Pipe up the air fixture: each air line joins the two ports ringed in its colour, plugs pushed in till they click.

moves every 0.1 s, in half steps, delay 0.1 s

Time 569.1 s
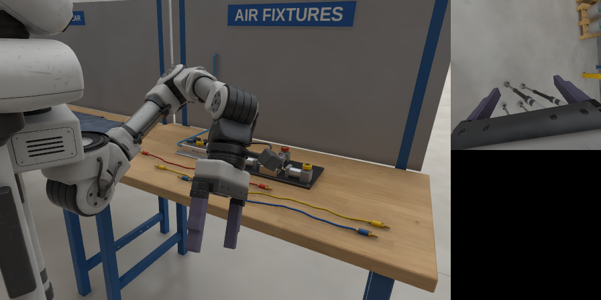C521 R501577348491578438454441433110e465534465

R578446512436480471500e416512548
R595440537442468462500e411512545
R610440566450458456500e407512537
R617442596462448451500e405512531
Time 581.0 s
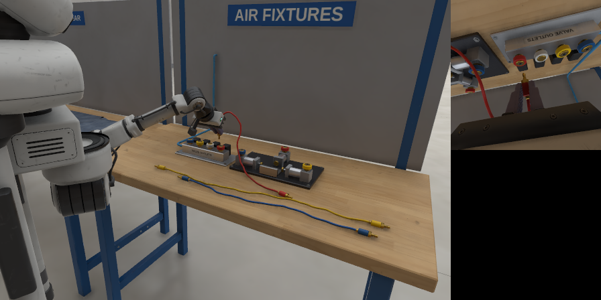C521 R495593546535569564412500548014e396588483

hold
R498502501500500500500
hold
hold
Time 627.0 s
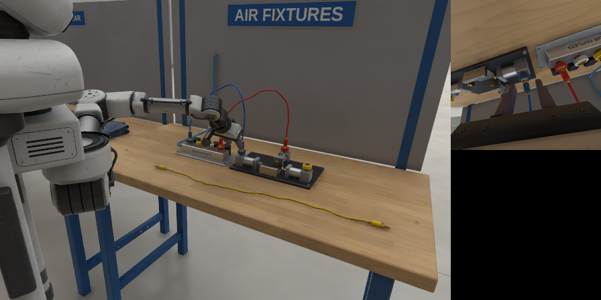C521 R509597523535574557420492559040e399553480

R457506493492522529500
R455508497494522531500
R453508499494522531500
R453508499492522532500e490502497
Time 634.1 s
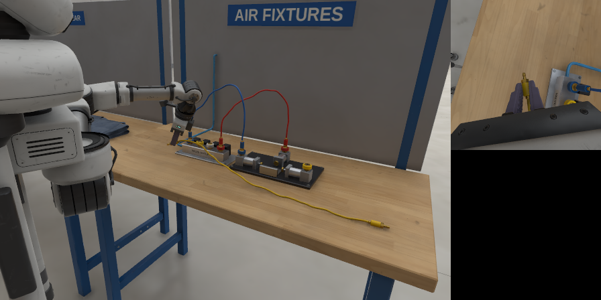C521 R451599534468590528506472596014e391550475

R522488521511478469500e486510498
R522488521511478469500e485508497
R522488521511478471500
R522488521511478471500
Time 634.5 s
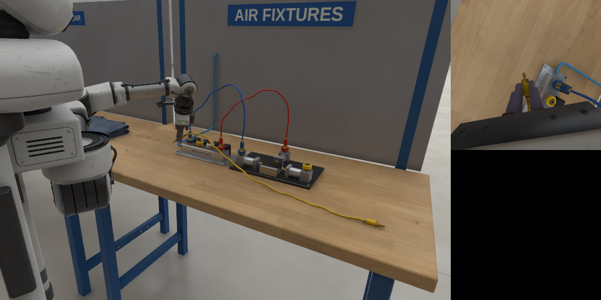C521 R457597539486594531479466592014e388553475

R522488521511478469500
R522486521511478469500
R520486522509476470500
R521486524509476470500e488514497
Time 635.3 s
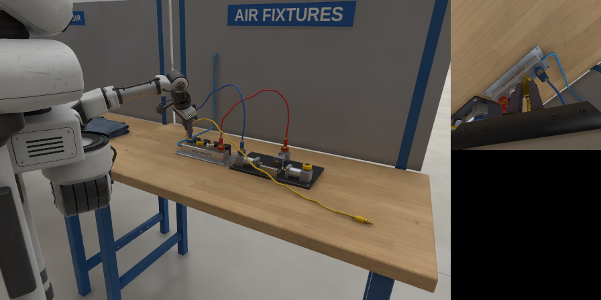C521 R466591549515588545436473572014e383561475

R523494525512478470500e490526500
R523494525511478469500e493524501
R520496525509476470500
R520498525509476470500
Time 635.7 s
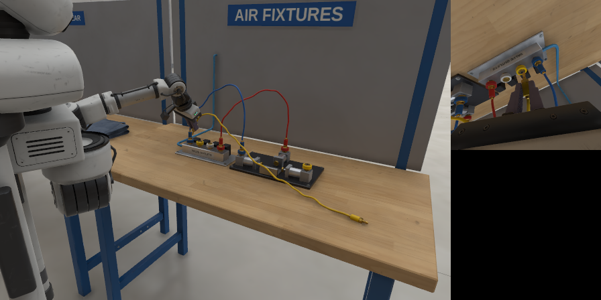C521 R470590554525579555421484559014e381566475

R519502521509480473500
R516506518509484475500
R510512513506488482500
R506518508504490489500
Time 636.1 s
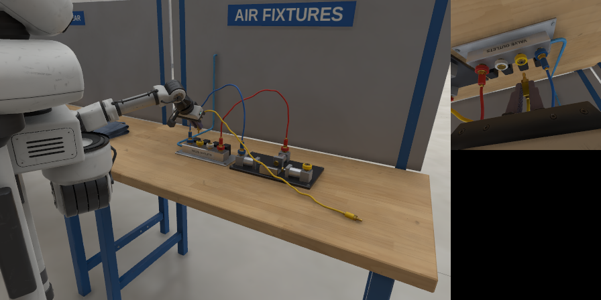C521 R474590558530571563412496547014e381571476

R502518503502494493500
R501512502
R498506501
hold
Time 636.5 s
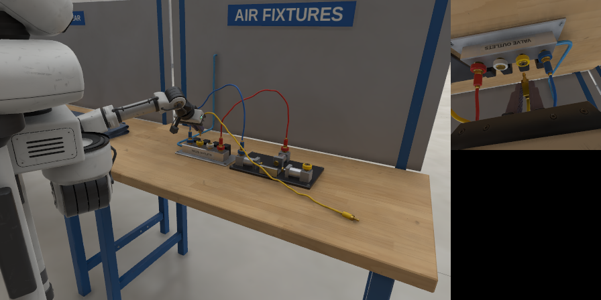C521 R474594560531568566410500543014e380575476

hold
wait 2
R500506500e500498500
R500512500e500498500
R500518503
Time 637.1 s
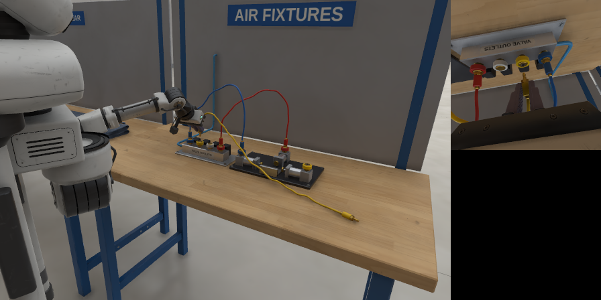C521 R474595560531568566410500543014e380575476

R500522503
R498524501
R500522500
R500522500
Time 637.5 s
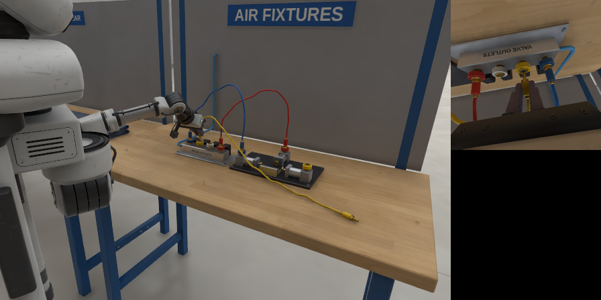C521 R474599560531568566410500543014e380578476

R500524500
R500530500
R500532500
R500538500e500508500
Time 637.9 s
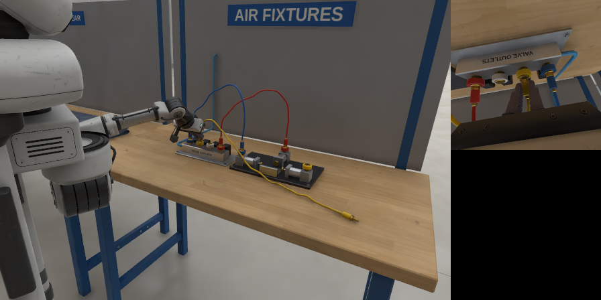C521 R474603560532567567410500543014e379581475

R500538500
R500540500
R500538500
R500526500
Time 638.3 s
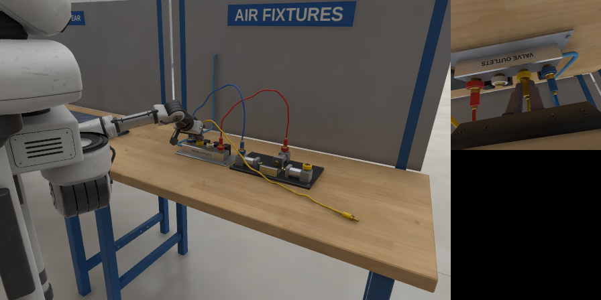C521 R474603560532565569410499543014e378581475

R500514500
R500504500
R500496500
R500494500
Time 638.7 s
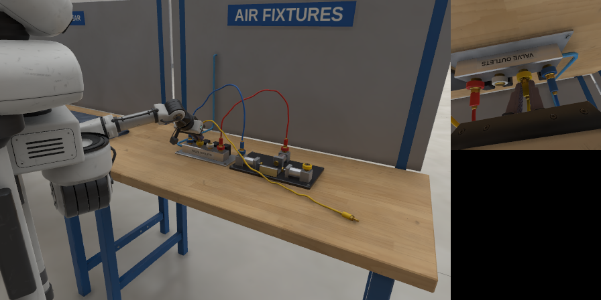C521 R474603560532567567410500543014e379580475

hold
hold
R502494499500500500526
hold
hold
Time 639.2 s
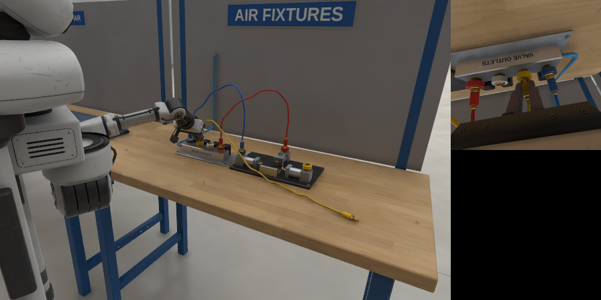C521 R474603560531568566410500543014e380580476

hold
R499500498
hold
hold
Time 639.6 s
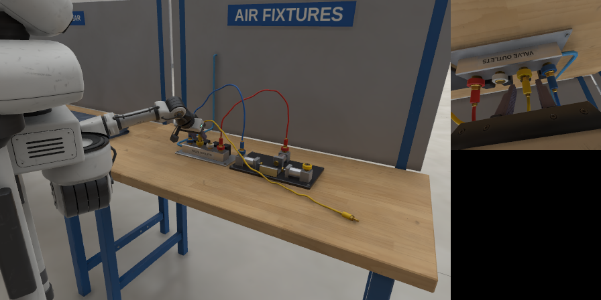C521 R474602560531568566410500543040e380579476

hold
R497498492
R493494485
R489486470497500500500
R491480459494498499500e480484488
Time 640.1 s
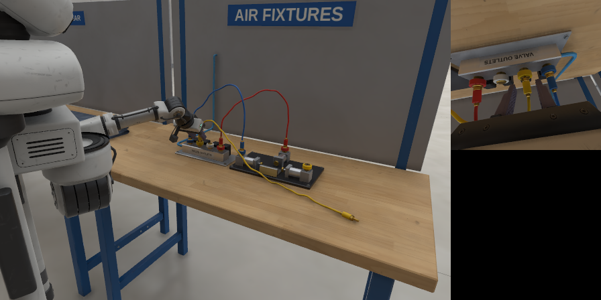C521 R473602558531568566410500543040e378579474

R504476446490494497500e493476495
R519474437483490498500e508470504
R542476431476486499500e535466518
R562472430472484497500e555460528
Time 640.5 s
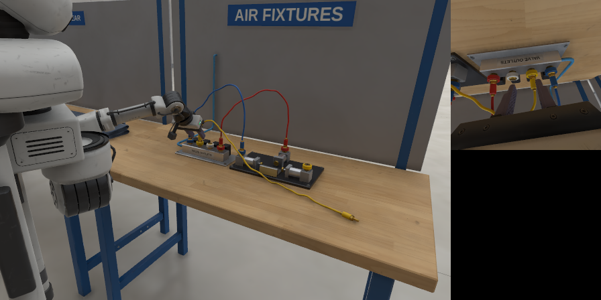C521 R474597547530572562408504539040e377575474

R574478429469482496500e569466532
R577480429468482495500e575466530
R581488428468482495500e578474528
R583494427468482495500e584480526
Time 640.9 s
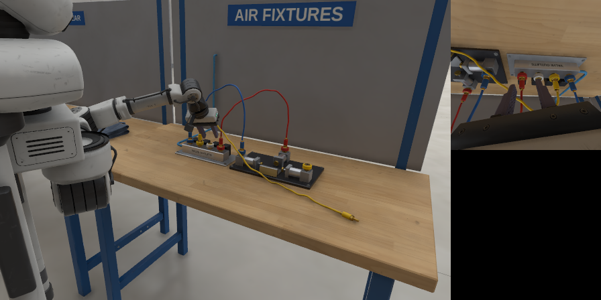C521 R491592530525585547404516523040e395566481

R584502426468482495500e584490523
R584506426468482495500e585498520
R584508426469482496500e584500516
R584510426469482496500e583502511
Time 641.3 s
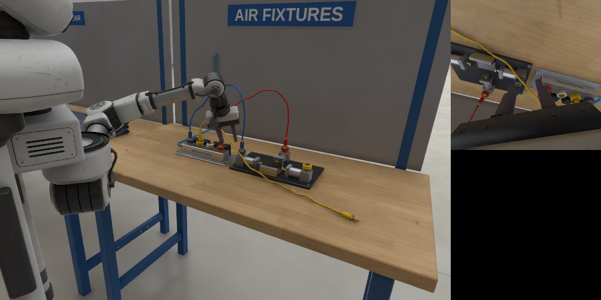C521 R507592516523592531403522507040e408564485

R584510426468482495500e582504507
R584508426468482495500
R584508426468482495500
R586508425469482494500
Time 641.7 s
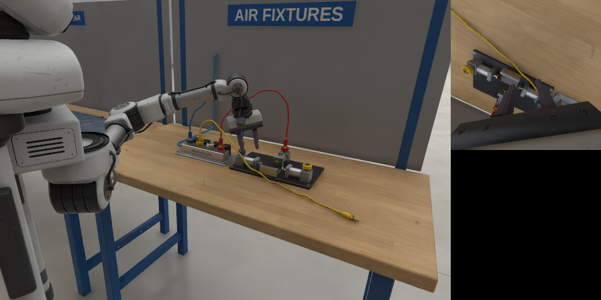C521 R528594498523597509404525485040e431566487

R587508426469482494500e576514493
R587506426468482495500e575508489
R586506425468482495500
R586508425469482494500
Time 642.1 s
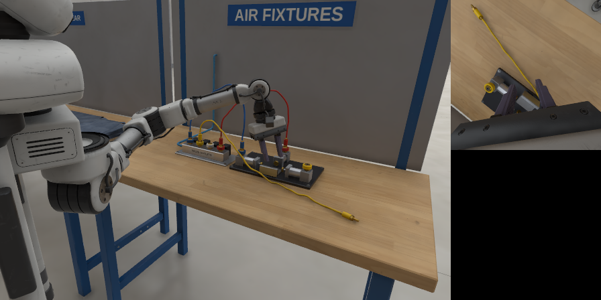C521 R547595482527596490408522467040e447569484

R585510428469482494500
R585512428468482495500e565522479
R585516428468480495500
R585518428469480494500
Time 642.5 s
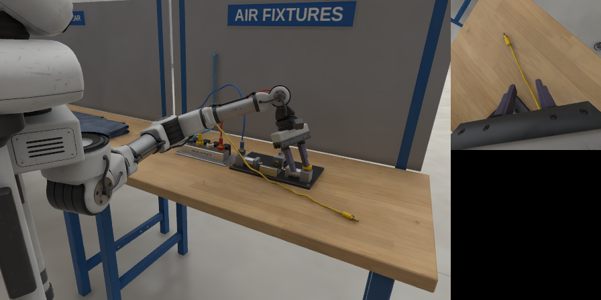C521 R565598467533590472415516450040e462575480

R584522429469482494500
R582522430469482494500e555530472
R574526439473484495500
R558528451478486495500
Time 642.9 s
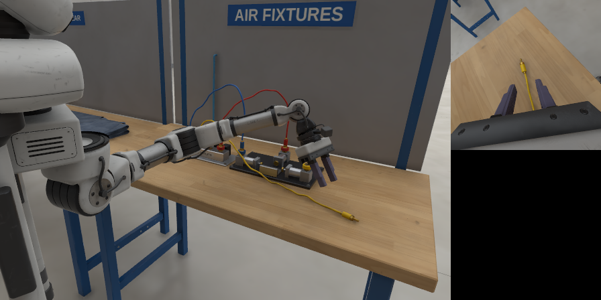C521 R581602453540582459422507438040e471581475

R540532466483490495500
R524528481490494497500
R511520491494498499500
R503514498
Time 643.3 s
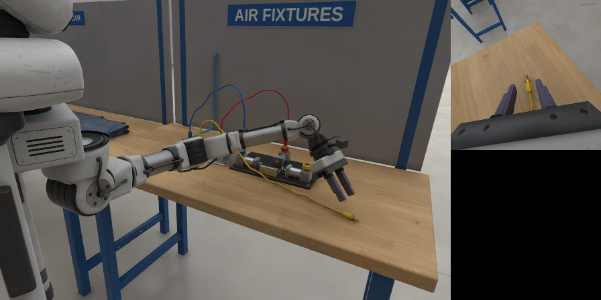C521 R591608445546575452427501431040e476587471

R500508500
hold
hold
hold
hold
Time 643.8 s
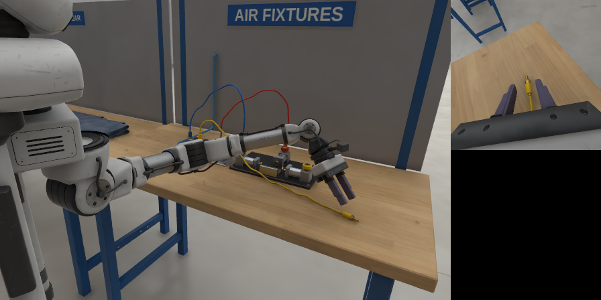C521 R591610445546575452427500431040e476588471

R502508496500500500487
R505518493
R507530492
R505538493500502500500
R503540495
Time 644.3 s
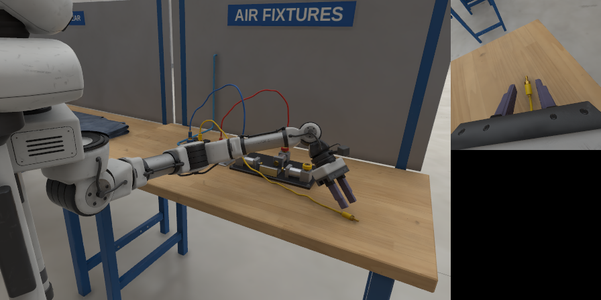C521 R592613444546575452427500431040e477590471

R503534495e499514498
R502524499e498504501
R500514500
hold
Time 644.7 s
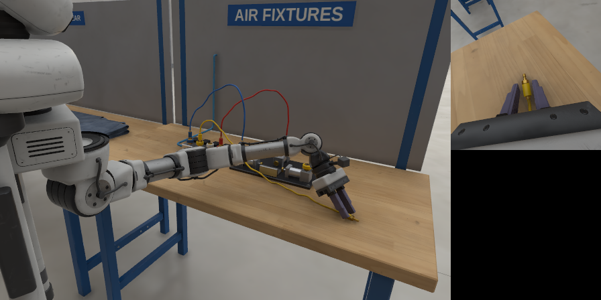C521 R593621443545575451427500432027e477594470

R500502500
hold
hold
R500500500500500500473
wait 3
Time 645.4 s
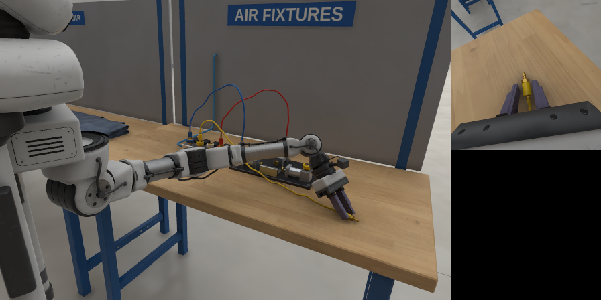C521 R593621443545575451427500432027e477594470

hold
hold
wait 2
R500492500
R500484500502500499500
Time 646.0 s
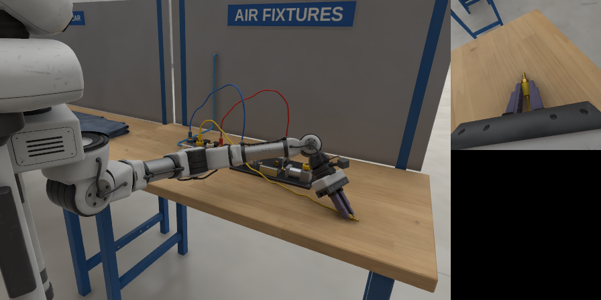C521 R593621443545574451427500432014e477594470

R500472503506504501500
R498466507510506500500
R494462512517512499500
R492464519524516501500
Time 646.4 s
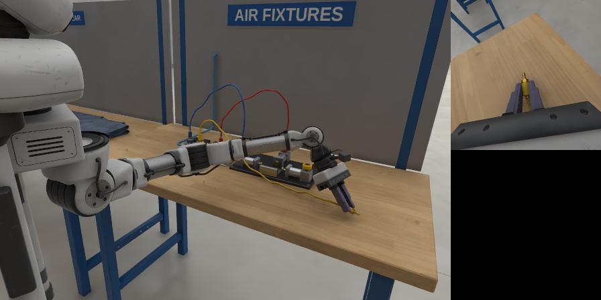C521 R592614444543578455424505436014e478588470

R490466523528518503500
R490470526530520502500
R488472530531520501500
R486472531531520501500
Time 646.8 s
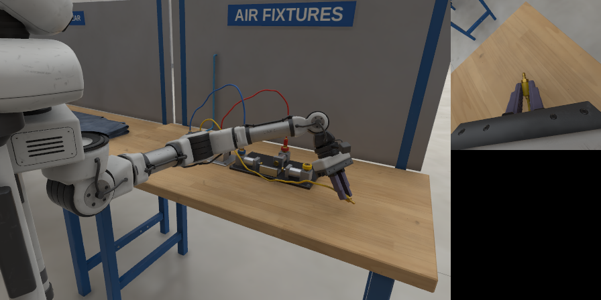C521 R590607450537587467415517450014e481579469

R488472533532520502500
R488474533532522502500e501456494
R487478536533522500500e497460500
R487480538533520500500e491466502
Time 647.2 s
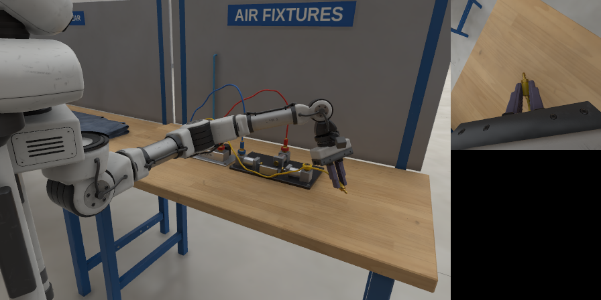C521 R587602456532593481409525466014e481572468

R485482540531520501500e491472502
R484484541532520502500e491474502
R485484542532520502500e487472503
R487484541531520501500
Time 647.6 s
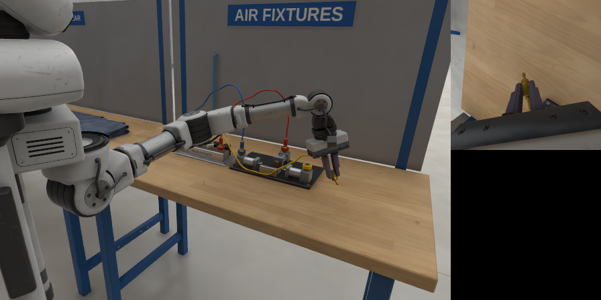C521 R584598466530595501405530490014e479564469

R487482541531522501500
R487482541531522501500
R487482541531520501500
R487482541531520501500
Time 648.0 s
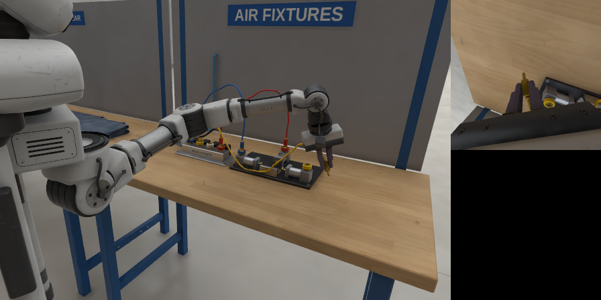C521 R581595473531594516405530509014e476561470

R487482541532520502500
R488482540531520501500e476476509
R488482540531520501500
R487484541531520501500
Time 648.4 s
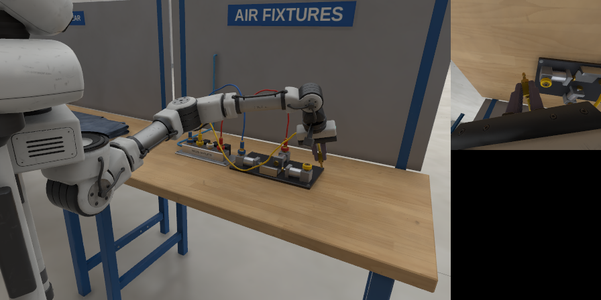C521 R578590483534587535408523532014e470556472

R487488541531522501500
R488492543531522501500
R488494543531520501500
R487496541531520501500e464488513
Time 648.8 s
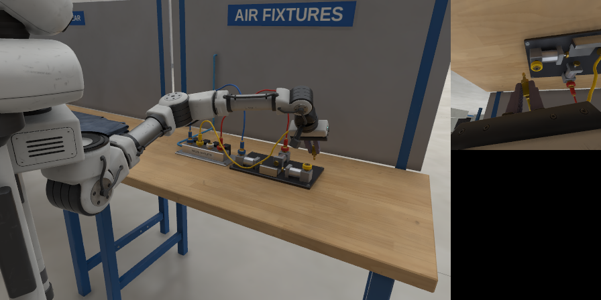C521 R575588492540578549415512550014e463554475

R487502536528518501500e466490512
R489508529524516501500e470496511
R495514519518512501500
R497516512512508499500
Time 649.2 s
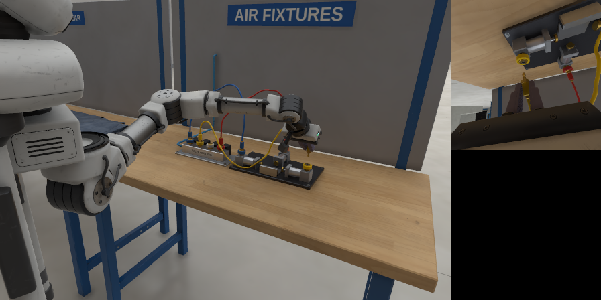C521 R573590499546568557421501562014e457553478

R498516507
R498512501
R500506500501500502500
R500502500
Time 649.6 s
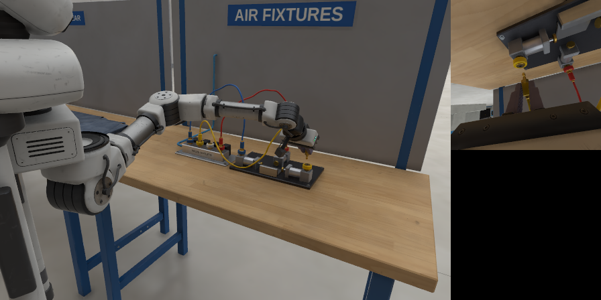C521 R573592500547567558422500563014e456554478

hold
hold
hold
R502506499
R504512499
